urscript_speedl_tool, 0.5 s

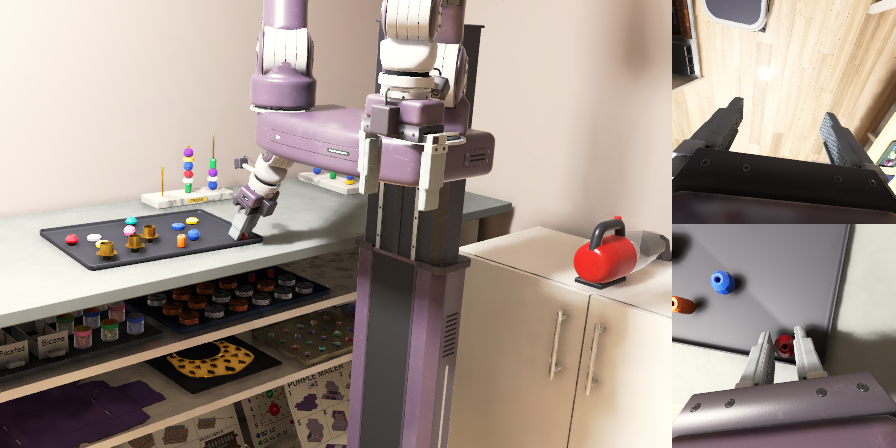R -193 506 1739, -39 89 23, 53 1 85, 27. L 93 225 998, 0 100 0, 69 0 -73, 94. Base. Camera 534, 1 26 96, 100 -5 0

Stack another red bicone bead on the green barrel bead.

speedl(in_tool([0.091, 0.045, -0.073, -0.03, 0.00, 0.06]), a=5) # right
rq_move(204) # right
speedl(in_tool([0.000, 0.000, 0.000, 0.00, 0.00, 0.00]), a=5) # left
rq_move(0) # left
set_base([0.000, 0.000, 0.000])
